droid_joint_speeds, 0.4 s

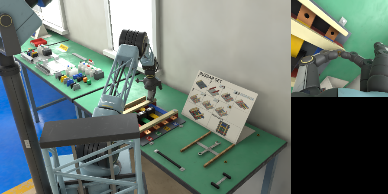R joints 28 50 9 80 -10 38 8, 841 -322 72, 19 -8 -98, 90 -38 20, 6, tips 0 -16 158, 30 108 170, 0 13 160, -30 107 170. Torso joints 480. Base. Camera -883 -93 1066, 86 -9 -49, -13 -99 -4

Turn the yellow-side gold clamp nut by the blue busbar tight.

[-0.45, 0.07, -0.57, -0.13, 0.20, 0.19, 1.56, 1.00, 0.000, 0.000, 0.000, 0.000, -0.016, 0.010, 0.000, 0.000, 0.000, 0.000, -0.011, 0.006, 0.002, 0.000, 0.000, 0.000]
